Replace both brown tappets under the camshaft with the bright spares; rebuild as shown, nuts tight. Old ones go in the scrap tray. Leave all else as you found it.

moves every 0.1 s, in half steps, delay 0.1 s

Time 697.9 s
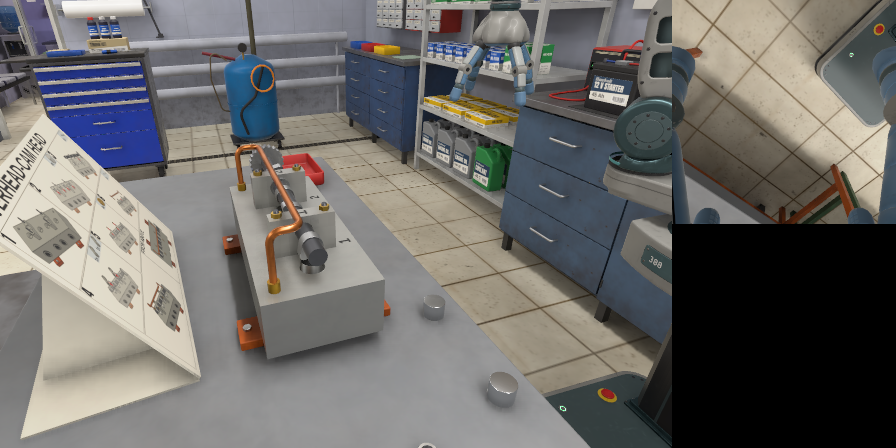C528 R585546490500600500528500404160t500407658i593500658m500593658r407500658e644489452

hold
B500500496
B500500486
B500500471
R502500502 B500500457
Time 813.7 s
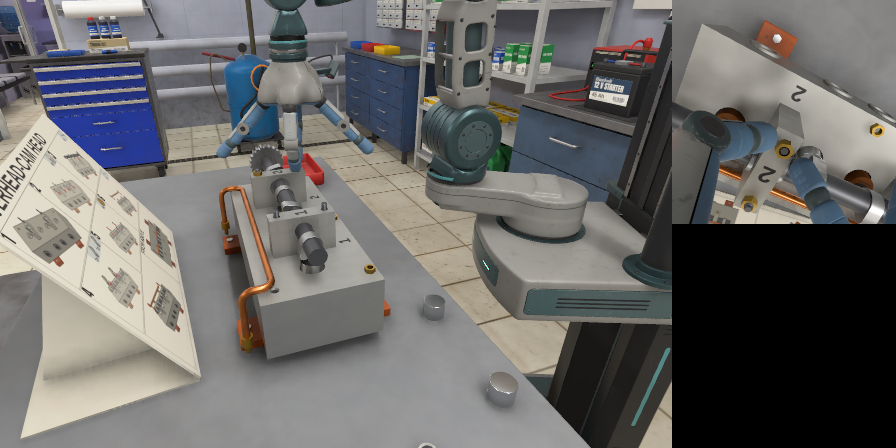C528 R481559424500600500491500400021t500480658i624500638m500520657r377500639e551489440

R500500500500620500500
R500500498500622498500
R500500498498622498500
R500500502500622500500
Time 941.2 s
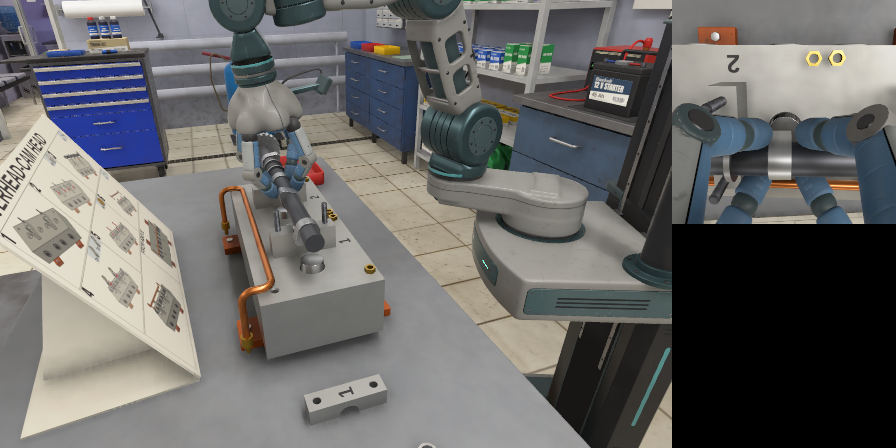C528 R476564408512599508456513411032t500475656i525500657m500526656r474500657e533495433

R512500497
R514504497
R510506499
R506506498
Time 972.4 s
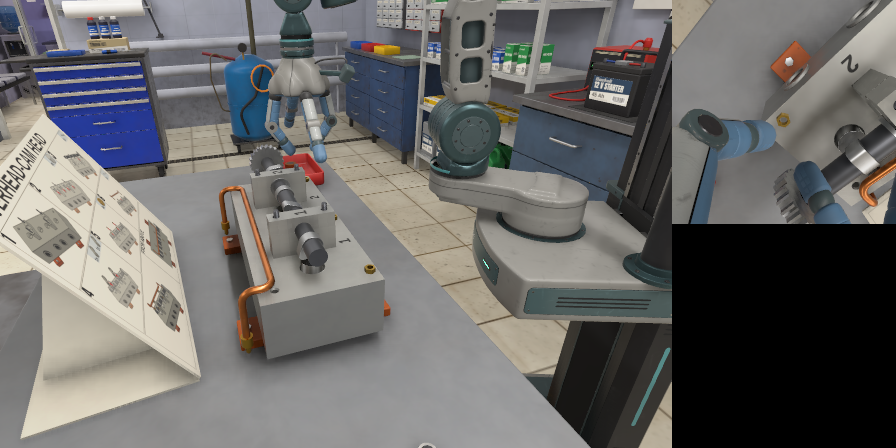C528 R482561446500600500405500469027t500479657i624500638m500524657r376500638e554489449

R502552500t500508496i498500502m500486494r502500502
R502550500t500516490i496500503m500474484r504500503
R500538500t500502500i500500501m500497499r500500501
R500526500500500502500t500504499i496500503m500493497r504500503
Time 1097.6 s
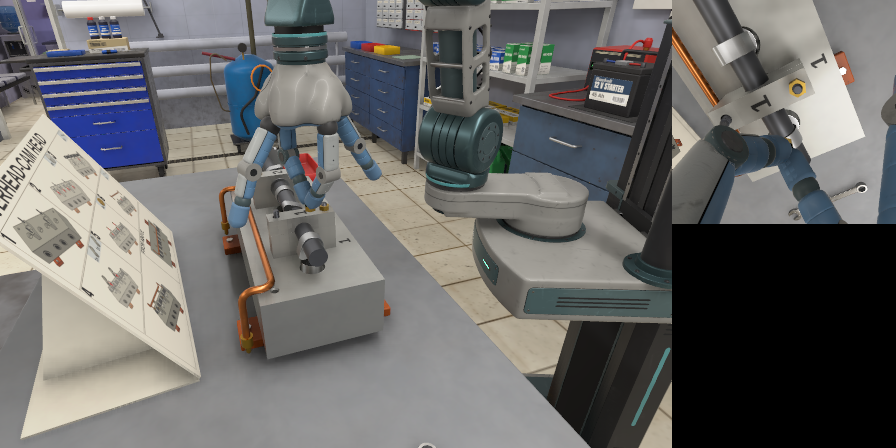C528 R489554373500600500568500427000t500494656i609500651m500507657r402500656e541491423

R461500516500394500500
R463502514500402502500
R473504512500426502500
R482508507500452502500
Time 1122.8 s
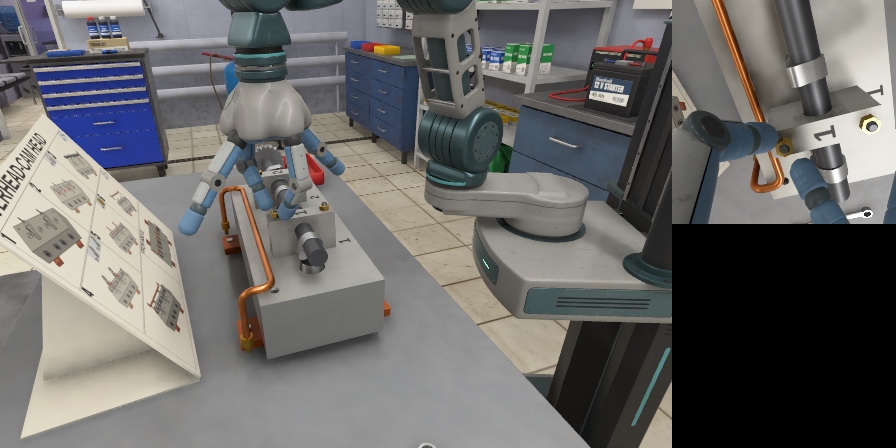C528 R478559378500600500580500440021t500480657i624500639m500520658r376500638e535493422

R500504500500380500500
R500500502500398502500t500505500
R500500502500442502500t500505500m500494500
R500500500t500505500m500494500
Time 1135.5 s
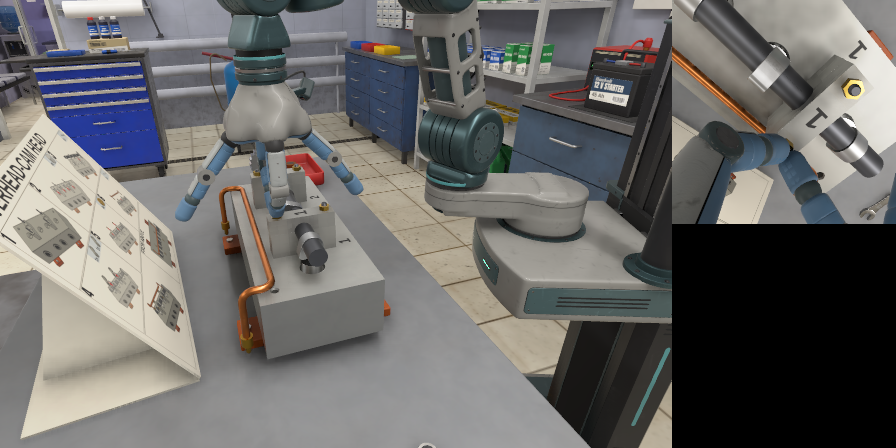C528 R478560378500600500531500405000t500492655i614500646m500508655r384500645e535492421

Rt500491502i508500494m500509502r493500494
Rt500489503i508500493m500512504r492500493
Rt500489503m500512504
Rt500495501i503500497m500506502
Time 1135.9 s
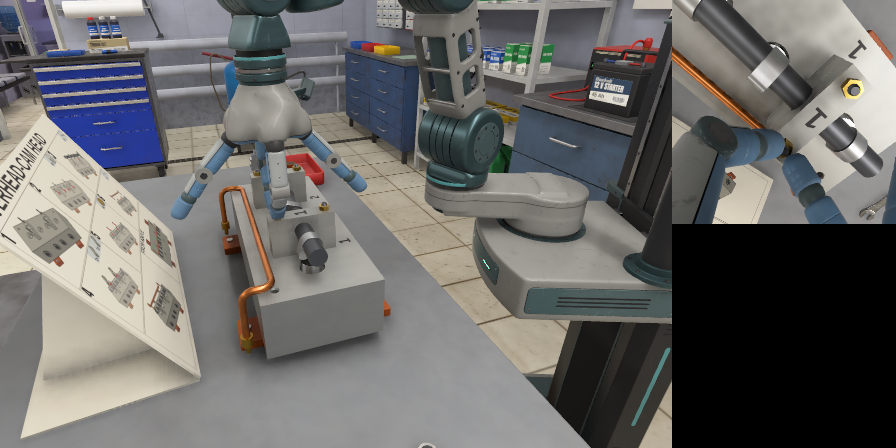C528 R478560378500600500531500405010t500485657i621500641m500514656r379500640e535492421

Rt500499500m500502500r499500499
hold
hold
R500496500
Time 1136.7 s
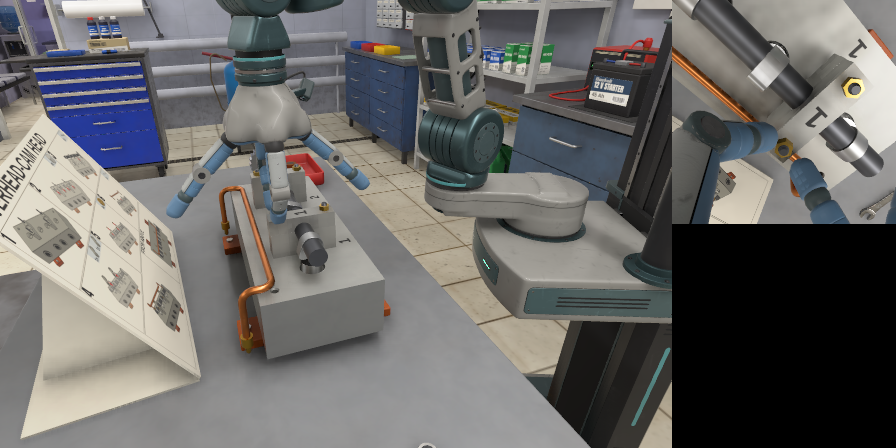C528 R478560378500600500531500405020t500480658i624500638m500520657r376500638e535493421

hold
hold
hold
Rt500505500m500496500
hold
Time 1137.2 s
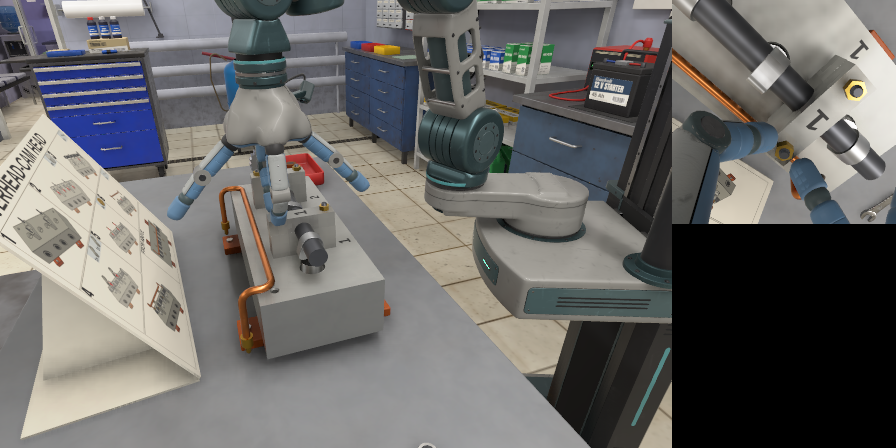C528 R478561378500600500531500405020t500480658i624500638m500520657r376500638e535493421

Rt500505500m500496500
Rt500506500m500495500
Rt500501499
Rt500502499m500498499
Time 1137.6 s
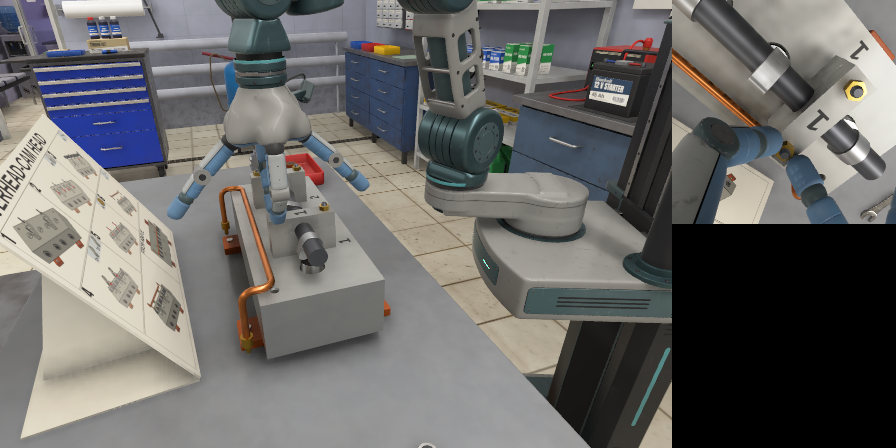C528 R478561378500600500531500405011t500485659i624500638m500516658r376500638e535493421

Rt500515491i496500503m500479487r504500503
Rt500527482i493500506m500463471r506500505
Rt500530478m500459465r507500506
Rt500521485i493500505m500469474r507500505
Rt500522484i493500505m500468472r507500505
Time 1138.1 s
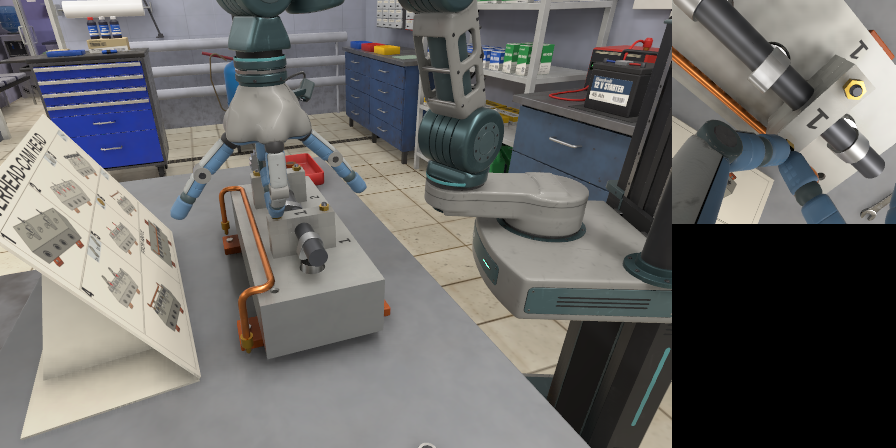C528 R478560378500600500531500405000t500492654i619500642m500508654r381500642e535492421

Ri493500505m500467471r507500505
Rt500523483i493500505m500466470r506500504
Rt500524482i493500504m500465469r506500504
R502506498500518500500i493500504m500465468r506500504
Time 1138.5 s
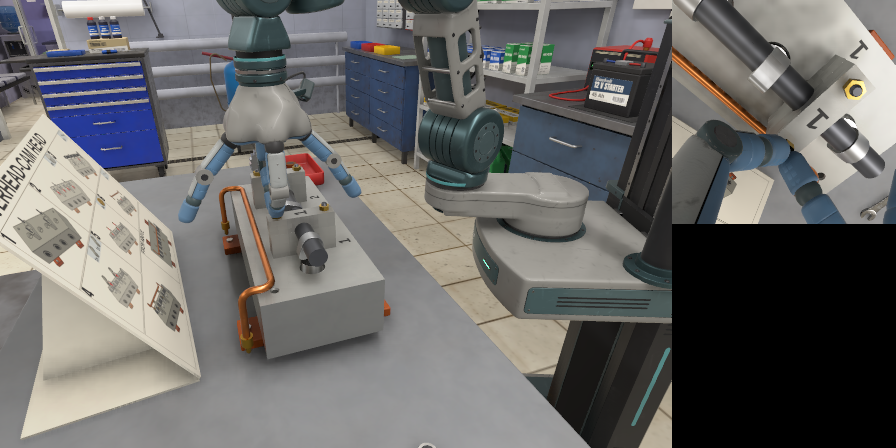C528 R478560378500600500531500405000t500492654i611500648m500508654r389500648e535492421

R502506498500548500500t500525481i493500504m500464467r506500504
R502506498500568500500t500525480m500463466r506500504
R500506498500574500500i495500503r507500504
R500506498500574498500i495500503r507500503
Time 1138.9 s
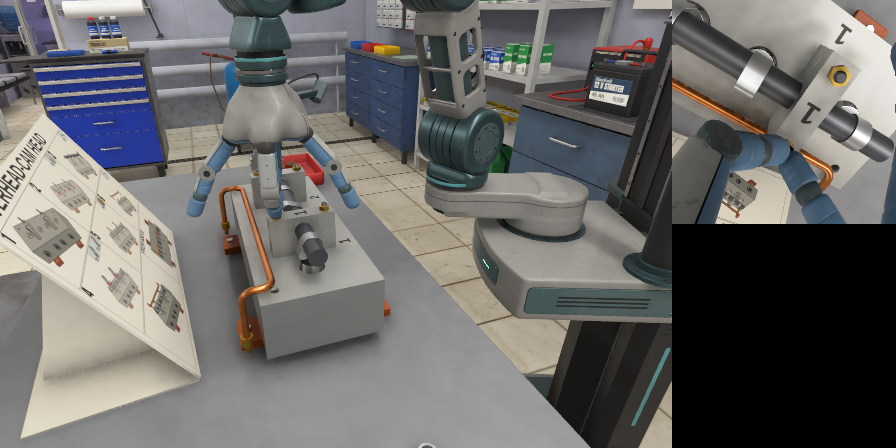C528 R478560378500600500509500400000t500492654i604500652m500508654r395500652e536492421

R500506498500574498500
R500506498500574500500
R500506498500574500500
R500506498500556500500
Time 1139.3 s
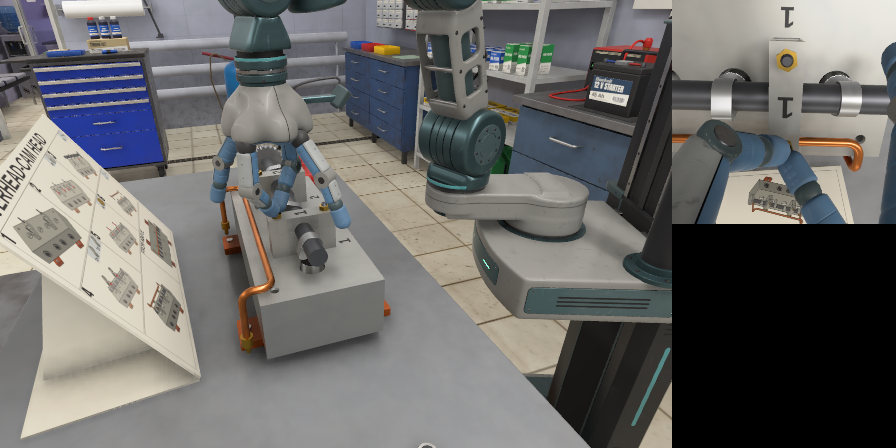C528 R478560378499600500451500413000t500493654i598500655m500507653r403500655e537492419

R500506498500528500500
hold
hold
R500500500500500500500
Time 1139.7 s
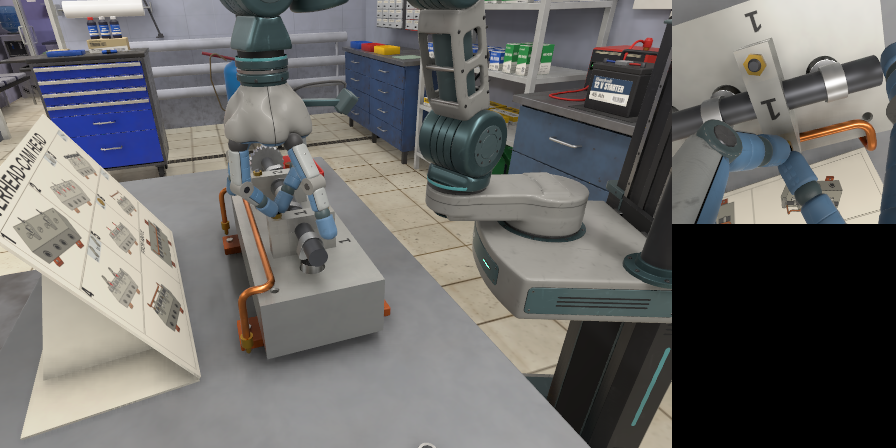C528 R478560378499600500432500427000t500492654i598500656m500507653r403500655e537491419

hold
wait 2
Rt500525481i499500500m500464467
Rt500518487i505500497m500472477r494500497
Rt500503497i515500491m500491493r484500491
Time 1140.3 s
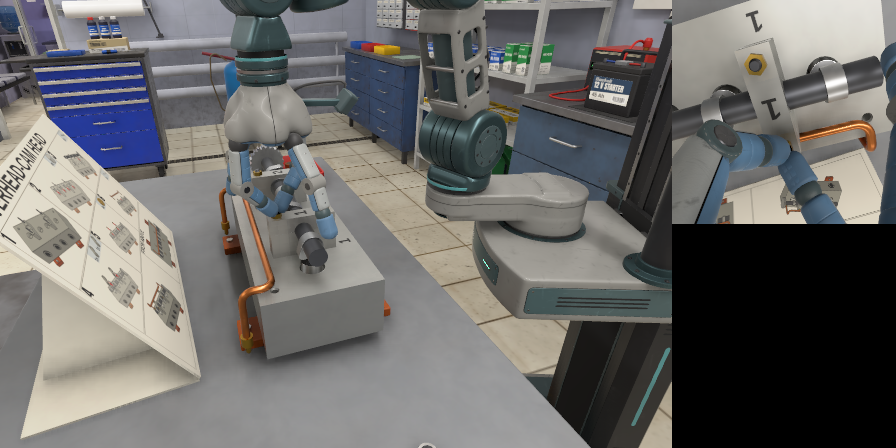C528 R478560378499600500432500427000t500493654i598500656m500507653r403500655e537491419

Rt500490503i524500485m500509503r478500487
Rt500487504i519500487m500513504r482500488
R500502500t500486505i513500490m500516506r489500491
Rt500494502m500509503r493500494
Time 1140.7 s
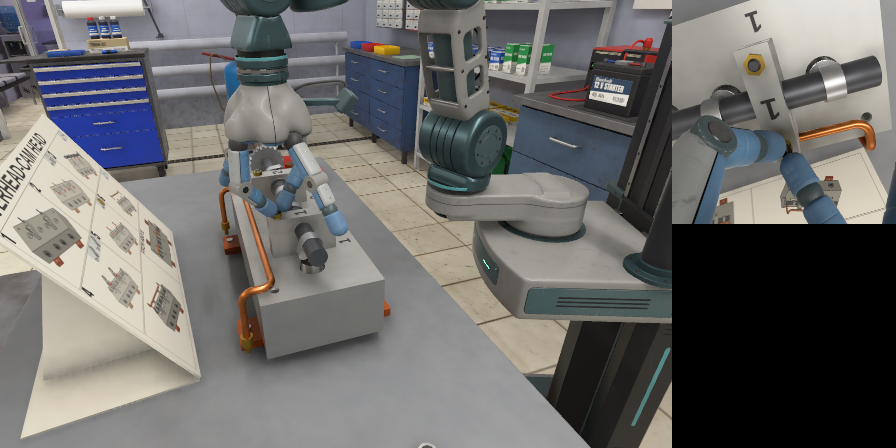C528 R478560378499600500432500427008t500485656i618500643m500512655r383500644e537491419

Rt500499500m500502501
Rt500501500
Ri501500499
hold
hold
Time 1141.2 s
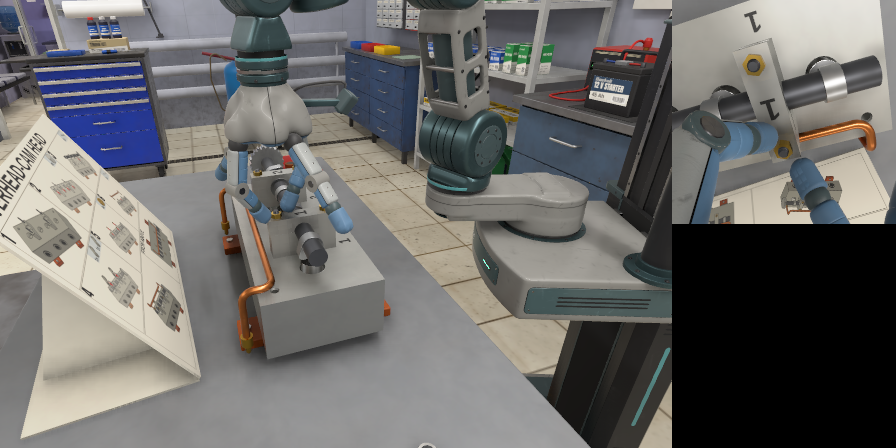C528 R478560378499600500432500427021t500480657i624500638m500520658r376500638e537491419

R500492500500502500500
R500484500
R500478500
R500476500
R500484500
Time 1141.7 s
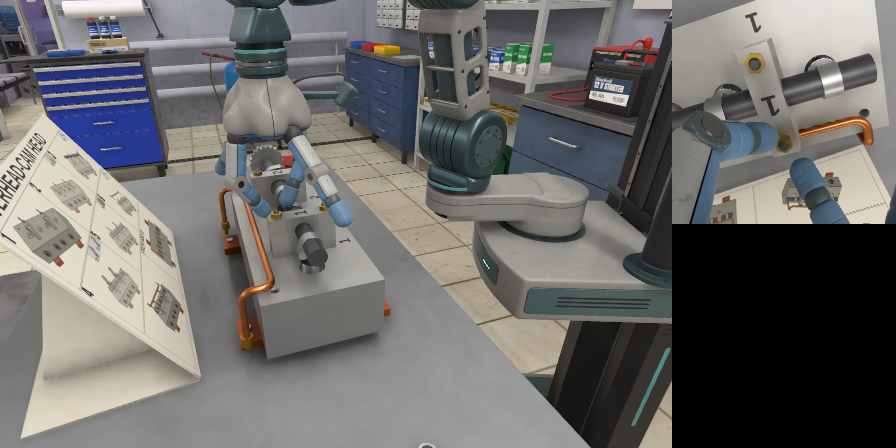C528 R478557378499600500431500428020t500480657i624500638m500520658r376500638e538491419

hold
hold
hold
Rt500496501i499500501m500503501r501500501
Rt500479506i492500507m500521506r508500507
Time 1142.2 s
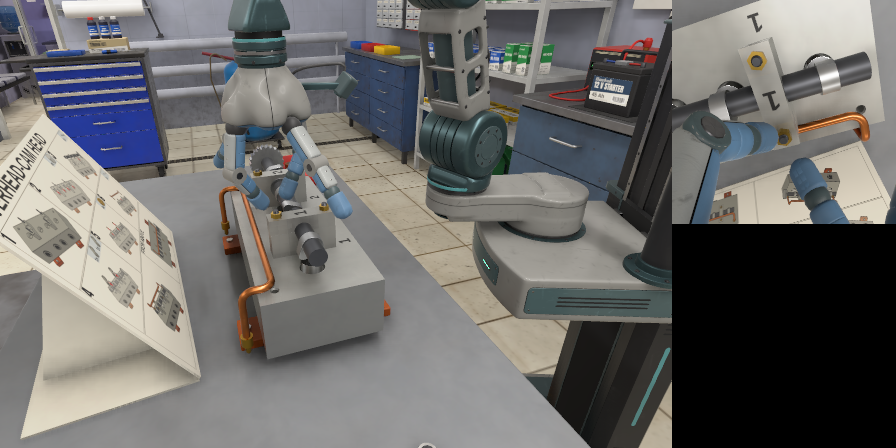C528 R478555378499600500431500428020t500480657i624500638m500520658r376500638e538491418

Rt500453507i481500514m500548507r519500514
Rt500440500i474500517m500563500r526500516
Rt500448494i476500513m500555494r523500513
hold
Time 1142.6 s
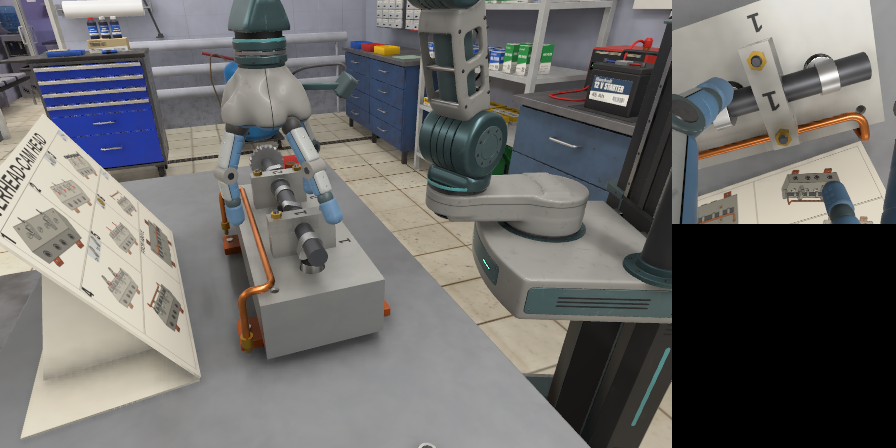C528 R478555378499600500431500428125t500426663i604500653m500570664r396500653e538491418

Rt500488496i493500503m500515495
hold
hold
R483500525500490498500t500512500i487500500m500489500r513500500
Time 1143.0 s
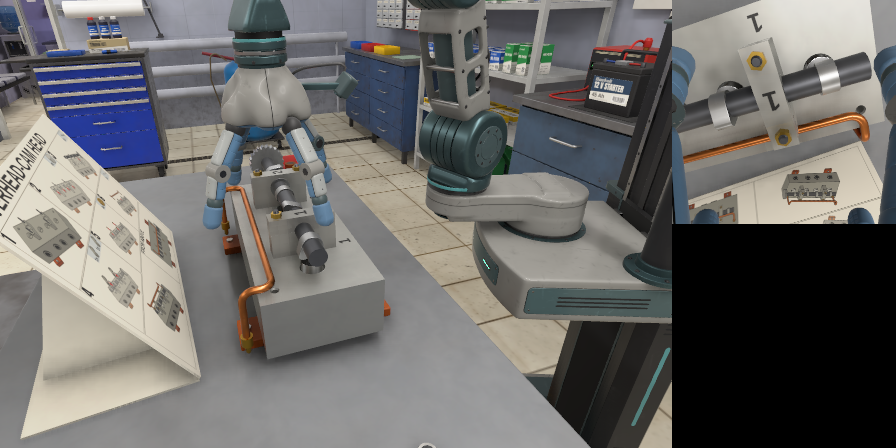C528 R478555378499600500431500428160t500407658i594500657m500593658r406500657e538491418

R465502550500478498500m500488500
R452506569498470500500t500511500i489500500m500489500r511500500
R452506571498468500500t500510499i489500499m500490499r510500499
R459504559500472500500t500511500i489500500m500489500r511500500
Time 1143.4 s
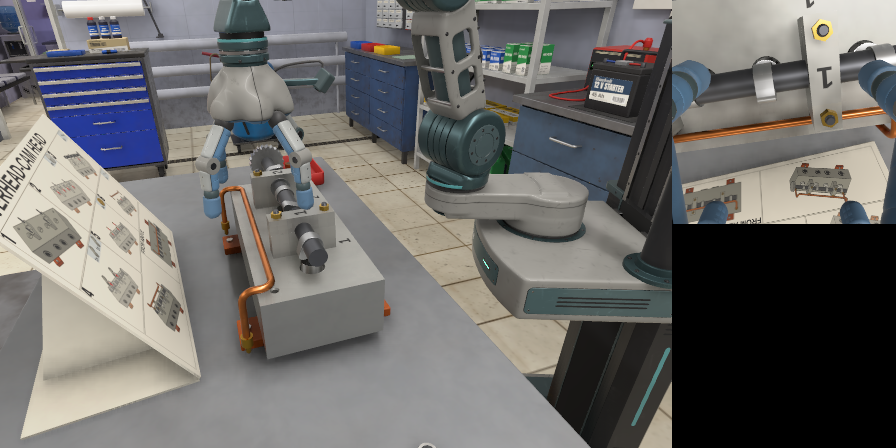C528 R470556388500600500444500417142t500420658i581500658m500581658r419500658e535492422

R469502544500480500500t500511500i489500500m500489500r511500500
R485502523t500511500i488500500m500489500r512500500
R496500508500498502500t500511500i488500500m500489500r511500500
Rt500511500i488500500m500489500r511500500
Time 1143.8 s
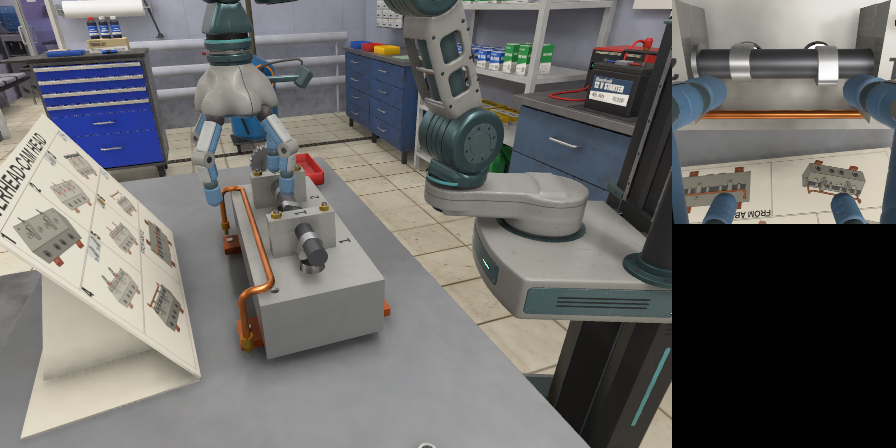C528 R465557396500600499454500411114t500434658i567500658m500568658r432500658e531493426

Rt500511500i488500500m500489500r511500500
Rt500512500i488500500m500489500r512500500
Rt500512500i488500500m500488500r512500500
Rt500512500i488500500m500488500r512500500
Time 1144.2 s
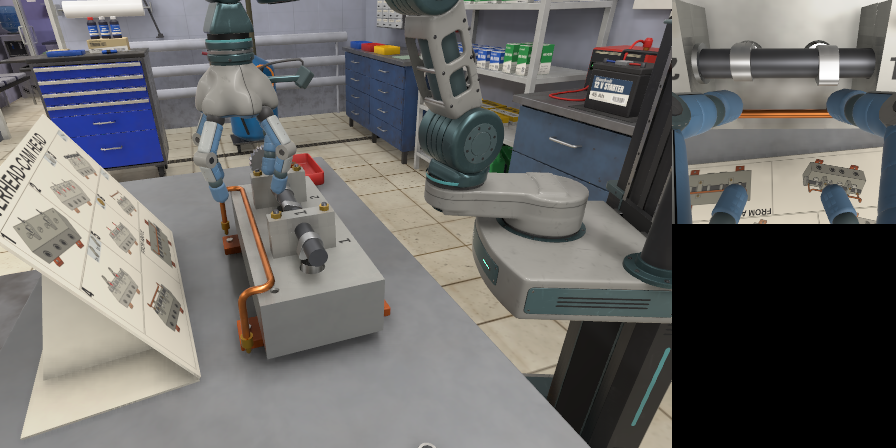C528 R465556396500600499454499411087t500449658i553500658m500555658r446500658e531493426

Rt500513500i488500500m500488500r512500500
Rt500513500i487500500m500487500r513500500
Rt500513500i487500500m500487500r513500500
Rt500513500i487500500m500487500r513500500
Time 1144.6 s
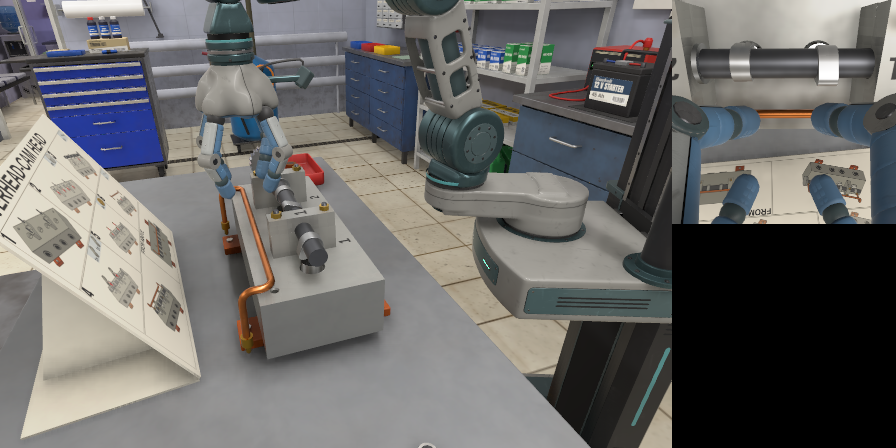C528 R465556396500600500454499411057t500465658i538500658m500540658r460500658e531493426

Rt500513500i487500500m500487500r513500500
Rt500506500i487500500m500486500r513500500
Rt500505499i494500499m500493499r506500499
Ri495500499m500493499r506500499
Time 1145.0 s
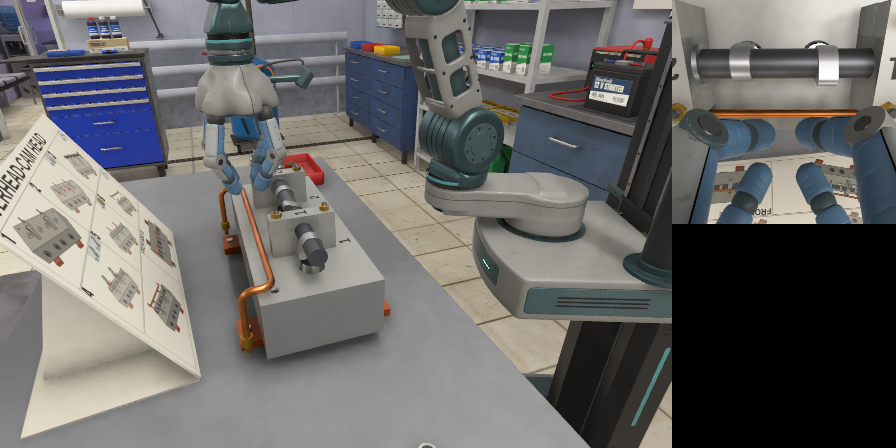C528 R465556396500600500454499411028t500478658i523500658m500525658r475500658e531493426

R500514500502500496500t500505498i496500498m500495498r505500498
R498538500503500490500t500509496i488500494m500488494r513500494
R498558498503500488500t500502499i496500498m500496498r504500498
R498566498504500492500t500506497i490500495m500489495r510500495
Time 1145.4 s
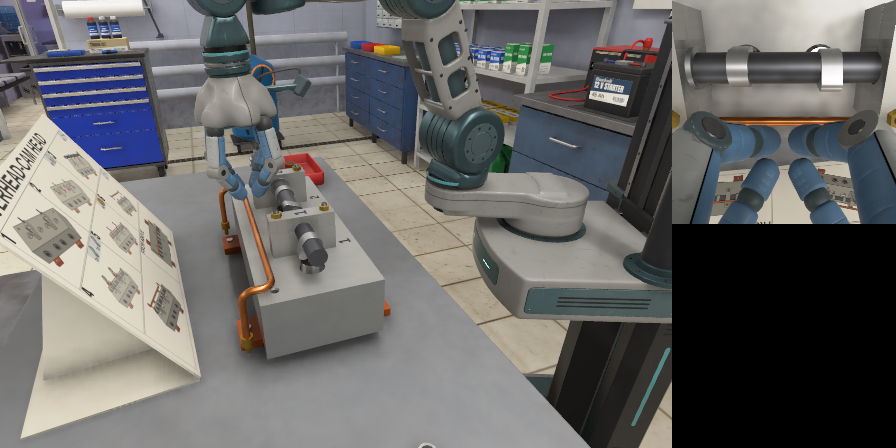C528 R465562396504600501455503411012t500485655i516500654m500516655r484500654e529494425

R500558500t500498501i502500501m500502501r498500501
R500542502t500504499i495500498m500494498r506500498
R500524502t500507496i489500494m500489494r511500494
Rt500494503i507500504m500507504r494500504
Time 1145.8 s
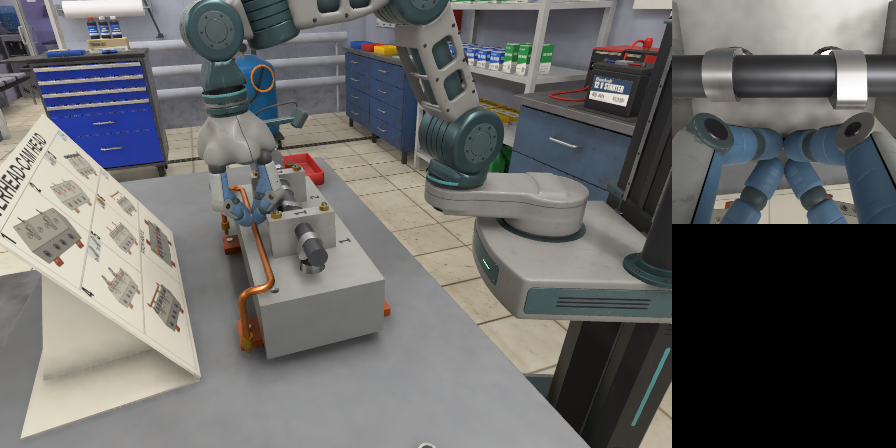C528 R465573396507600502455505411006t500487654i512500653m500512653r488500653e526496423

Rr491500505
hold
Rt500503501i500500502m500499502r501500502
Ri497500501
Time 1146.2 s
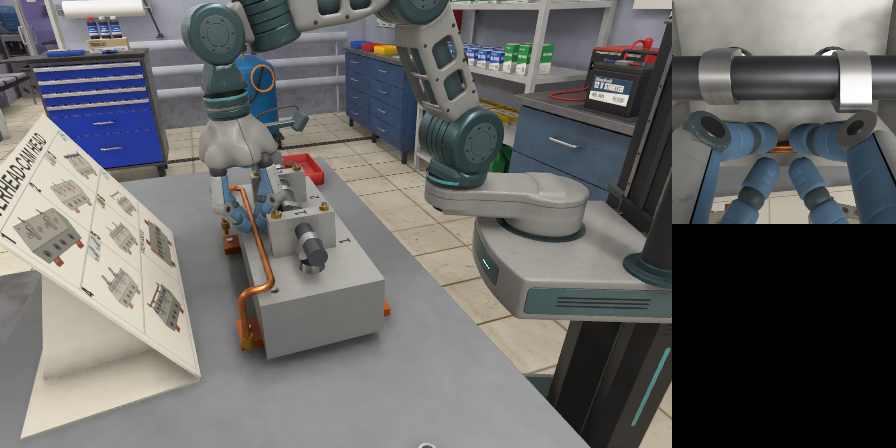C528 R465573396507600502455505411020t500480658i519500657m500519657r481500657e526496423

Rt500506500i496500500m500495500r505500500
Rt500505500i495500500m500495500r505500500
Rt500505500i495500500m500495500r505500500
Rt500506500i495500500m500495500r505500500
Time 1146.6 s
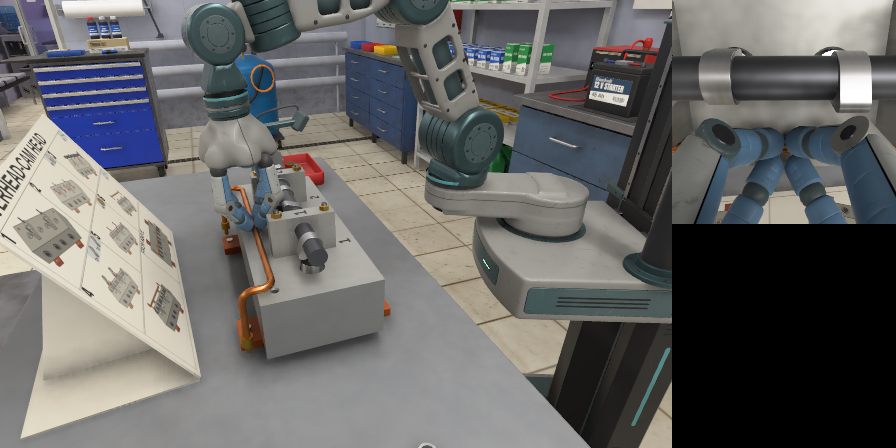C528 R465573396507600502455505411007t500487658i514500657m500514658r487500658e526496423

Rt500501500i495500500m500494500r503500500
Rt500501499i494500500m500498499r501500499
Ri493500499
Rt500516492i480500488m500479487r521500488
Rt500527483i464500471m500462472r537500473
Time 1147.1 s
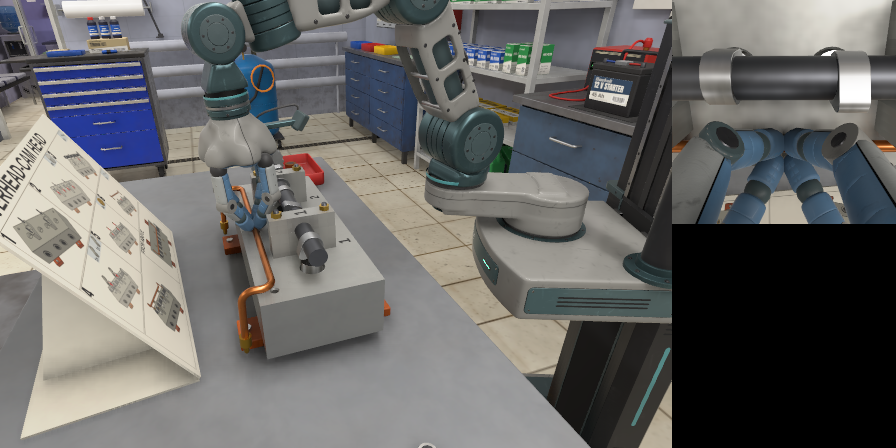C528 R465573396507600502455505411005t500488658i511500660m500513658r487500658e526496423

Rt500536473i453500454m500451455r548500456
hold
hold
R500484500
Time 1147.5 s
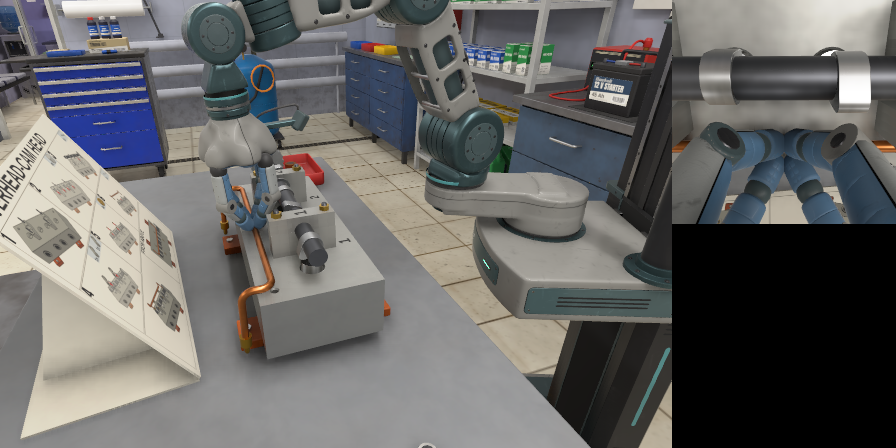C528 R465573396507600503455505411004t500489658i511500659m500512658r488500658e526496423

R500462500
R500432500498500502500
R500414500498500504500
R500418500496500506500
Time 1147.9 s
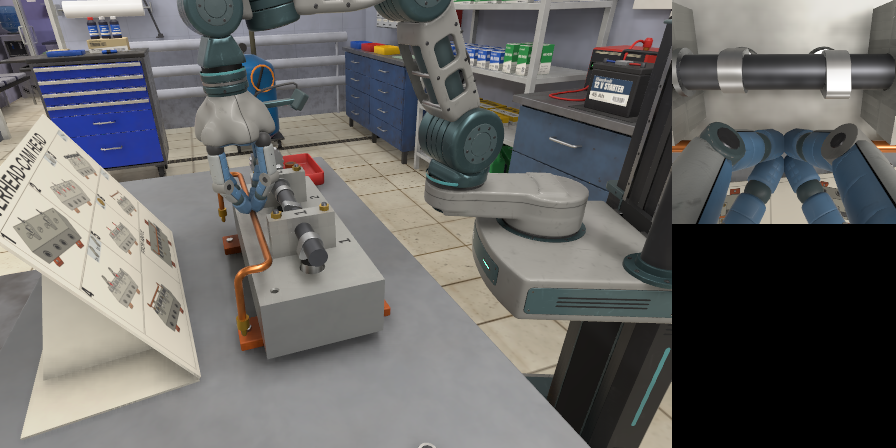C528 R465565396506600502455505411004t500489658i511500659m500512659r488500658e527495424

R502430500496500506500
R504448502498500506500e523488481
R512464505e534484466
R533480508498500502500e548482473
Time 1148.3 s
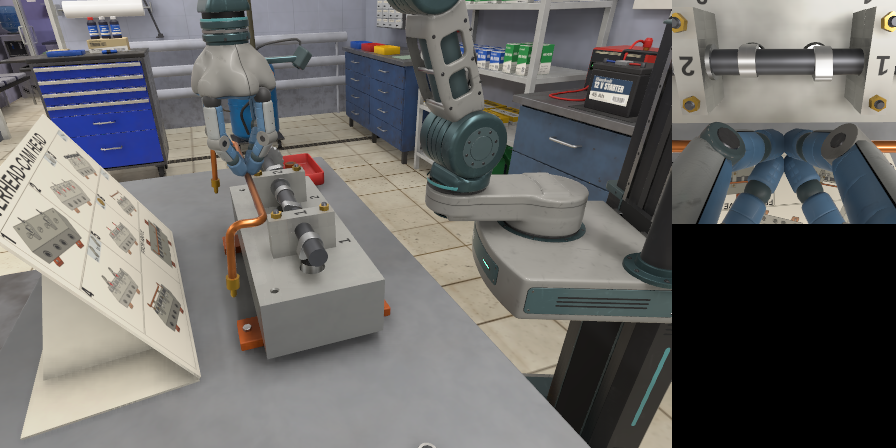C528 R465550396501600500454501411004t500489658i511500659m500512659r488500658e531493422

R547488511e556484499
R547494517500500502500e551490513
R537500514
R522500507
